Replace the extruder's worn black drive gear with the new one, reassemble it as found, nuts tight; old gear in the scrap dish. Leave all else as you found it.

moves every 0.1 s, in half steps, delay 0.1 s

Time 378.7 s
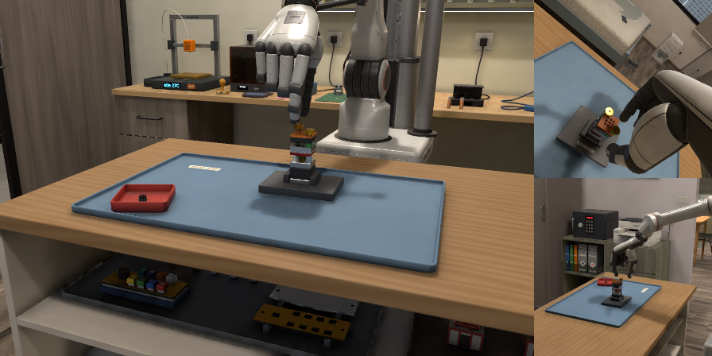C518 R514540482499600500471500404027t521533676i521600678m509562605r486557593l470556584e566451605

R500520502
hold
hold
hold
hold
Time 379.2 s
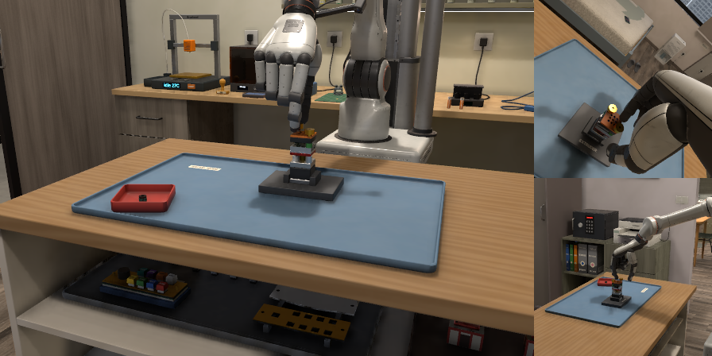C518 R514544482500600500472500404027t521533676i521600678m509562605r486557593l470556584e565452604

R496498517
R491500531
R489498533
R493498527
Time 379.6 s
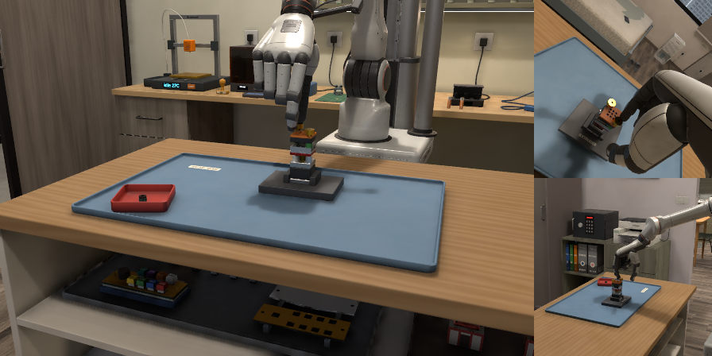C518 R513544486500600500472500404029t521533676i521603678m509562605r486557593l470556584e566451606

R501500526
R509500525i501495499
R516498520
R522498514i501496499
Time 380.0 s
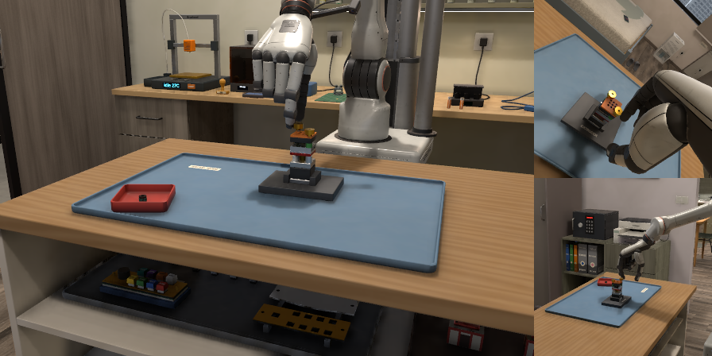C518 R513544491500600499472499404028t521533676i521602678m509562605r486557593l470556584e568451610

R526498503i501497500
R530498495
R525498485i501500501
R516500482i500502500
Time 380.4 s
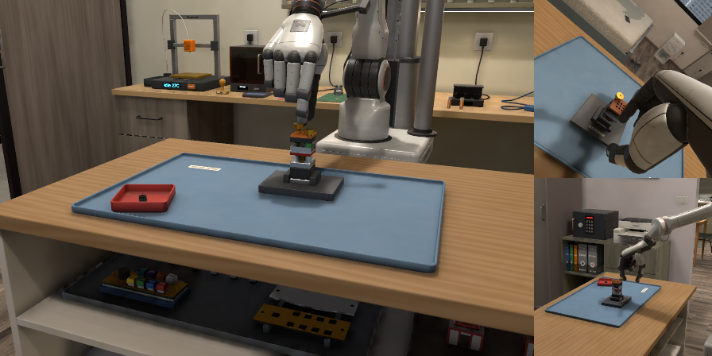C518 R518544492500600500472500404026t521533676i522597678m509562605r486557593l470556584e570451613

R506500479i499503500
R496498478
R488498479i499504501
R482498484i498505501
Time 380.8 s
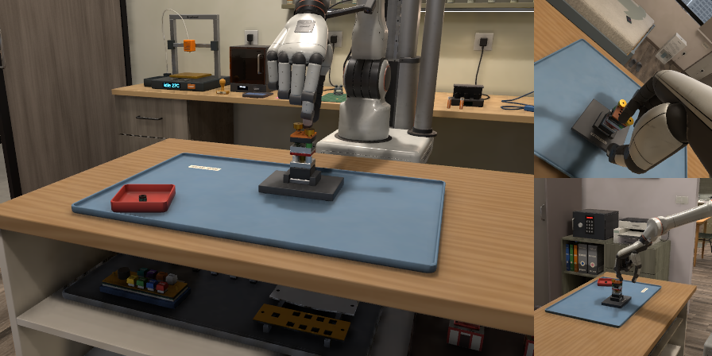C518 R520544487500600500472500404025t521533676i522596677m509562605r486557593l470556584e569451609

R477498490i498506501
R472498499
R473498509
R477500514
